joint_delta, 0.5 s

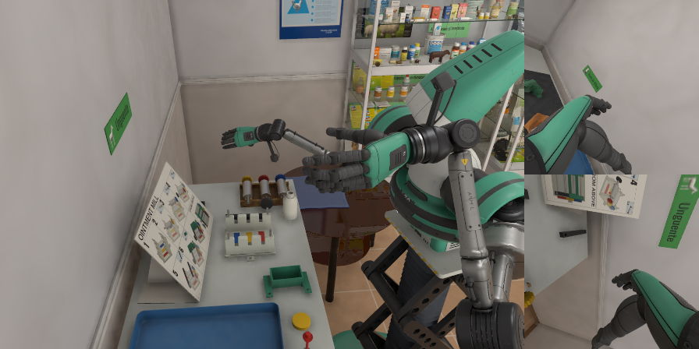R joints -2 37 36 106 11 -59 -41, 422 -673 234, 7 -83 -56, 100 5 5, 96, tips 15 -12 123, 21 106 124, 4 106 125, -13 107 122, -28 104 102. L joints 78 46 -17 126 43 -95 124, 459 194 672, 74 -66 -11, -66 -75 4, 96, tips 15 12 123, 21 -106 124, 4 -106 125, -13 -107 122, -28 -104 102. Torso joints 329. Base. Camera 708 724 986, -22 -82 -53, -96 27 -2

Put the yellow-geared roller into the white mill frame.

R496462626440789416574500t500500500m500500500r500500500 L498501500501500501501500 T501 B500500500
